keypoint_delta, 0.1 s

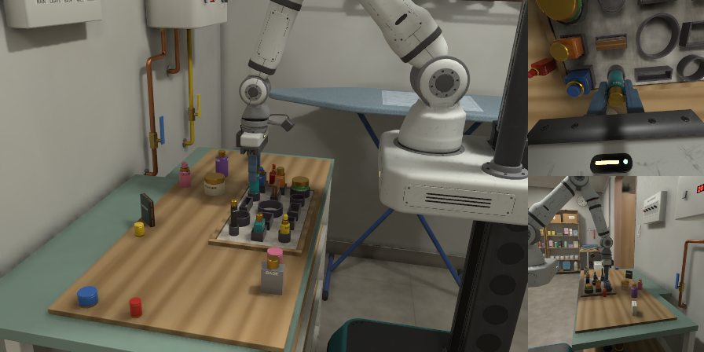R -14 456 1160, 0 100 0, -21 0 -98, 24. Base. Camera 544, 1 37 93, 100 -2 0

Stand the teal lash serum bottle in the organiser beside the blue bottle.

R500513500499500496501500504 B500500500
